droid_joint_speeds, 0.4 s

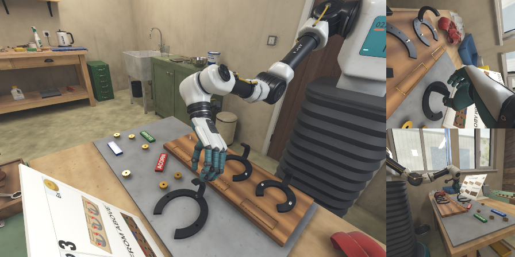R joints 41 10 68 46 -88 -96, 621 -211 110, 42 0 -91, 1 100 0, 35, tips 15 22 125, 21 72 125, 4 72 125, -13 72 122, -28 75 109. Torso joints 442. Base. Camera 910 15 447, -64 -59 -50, -70 71 5

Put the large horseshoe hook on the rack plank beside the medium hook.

[0.17, -0.02, -0.57, -0.01, 0.28, -0.31, 0.64, 0.000, 0.000, 0.000, 0.000, 0.000, 0.000, 0.000, 0.000, 0.000, 0.000, 0.000, 0.000, 0.000, 0.000, 0.000, 0.000, 0.000, 0.000, 0.000]
